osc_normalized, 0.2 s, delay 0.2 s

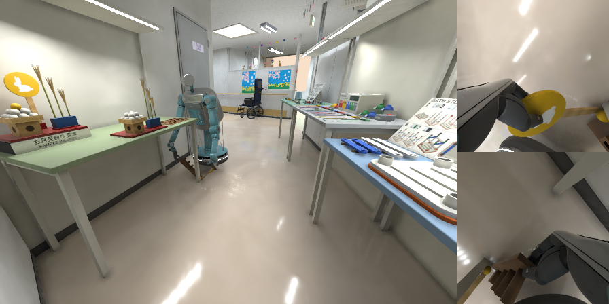R 395 -104 219, -37 80 -47, 12 -46 -88, 7, tips 14 33 124, 20 54 126, 4 55 125. L 259 320 195, -20 -79 -58, 44 -60 67, 4, tips 15 -35 124, 21 -53 126, 3 -54 125. Base. Camera 1389 1541 1036, -70 -62 -37, -66 75 -1

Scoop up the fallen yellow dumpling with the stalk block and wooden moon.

[-0.006, 0.007, 0.000, 0.000, 0.000, 0.000, 1.00, 0.000, 0.000, 0.000, 0.000, 0.000, 0.000, 0.000, 0.000, 0.000, 0.001, -0.003, 0.014, 0.000, 0.000, 0.000, 1.00, 0.000, 0.000, 0.000, 0.000, 0.000, 0.000, 0.000, 0.000, 0.000, 0.000, 0.000, 0.000]
